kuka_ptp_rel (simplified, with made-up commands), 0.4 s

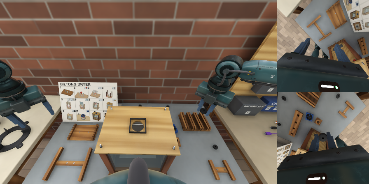R joints 109 60 -113 110 -83 81 -88, 430 -286 341, 0 0 -100, -70 -71 0, 26. L joints 77 82 -72 114 90 -96 73, 375 390 362, 0 0 -100, 64 -76 0, 82. Torso joints 493. Base. Head 0 40. Camera 114 0 711, 77 0 -64, 0 -100 0

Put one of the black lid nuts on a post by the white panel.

R: PTP_REL {A1 -1.62, A2 -16.60, A3 4.39, A4 -6.42, A5 4.36, A6 -0.38, A7 26.14}
R: GRIP(15.9)
L: PTP_REL {A1 0.05, A2 0.02, A3 0.04, A4 0.16, A5 0.02, A6 -0.07, A7 0.14}
